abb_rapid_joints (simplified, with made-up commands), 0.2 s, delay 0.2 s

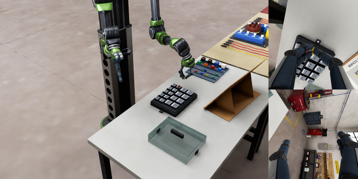R joints 31 -1 141 0 -100 0, 503 -469 1258, 85 -49 -17, 15 -8 99, 126, tips 0 -75 146, 12 74 147, -12 74 147. L joints -21 3 100 -25 -79 -134, 496 98 940, -10 -4 -99, 90 43 -11, 0, tips 0 8 145, 12 -8 147, -12 -9 146. Torso joints 763. Base. Camera 1425 -1189 1966, -61 54 -58, 68 73 -4
T_ROB_R: MoveAbsJ [30.7,-1.0,141.0,0.3,-99.7,-0.5], v10, fine, tool0;
T_ROB_R: g_MoveTo 126.1;
T_ROB_R: Set_thumb [0.0,-74.9,145.6];
T_ROB_R: Set_index [11.5,73.7,146.7];
T_ROB_R: Set_middle [-11.5,73.7,146.7];
T_ROB_L: MoveAbsJ [-21.1,2.8,99.9,-24.6,-79.0,-133.6], v10, fine, tool0;
T_ROB_L: g_MoveTo 0.0;
T_ROB_L: Set_thumb [0.0,7.9,145.2];
T_ROB_L: Set_index [11.5,-8.4,146.7];
T_ROB_L: Set_middle [-11.5,-9.1,146.4];
Set_torso [762.7];
Set_base [0.0,0.0,0.0];

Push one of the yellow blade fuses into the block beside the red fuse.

T_ROB_R: Set_thumb [0.0,-74.8,145.6];
T_ROB_R: Set_index [11.5,73.6,146.8];
T_ROB_R: Set_middle [-11.5,73.6,146.8];
T_ROB_L: MoveAbsJ [-30.7,6.3,92.9,-21.0,-72.2,-140.5], v300, fine, tool0;
T_ROB_L: Set_thumb [0.0,-3.8,139.3];
T_ROB_L: Set_index [11.5,2.4,142.0];
T_ROB_L: Set_middle [-11.5,0.8,142.4];
